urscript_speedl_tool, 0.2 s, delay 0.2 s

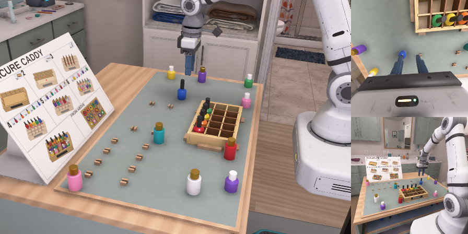R 68 456 1131, 0 100 -1, -26 -1 -97, 35. Base. Camera 601, 2 50 87, 100 -4 0

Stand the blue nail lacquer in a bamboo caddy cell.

speedl(in_tool([-0.031, -0.038, 0.042, 0.00, 0.00, 0.00]), a=5)
rq_move(174)
set_base([0.000, 0.000, 0.00])
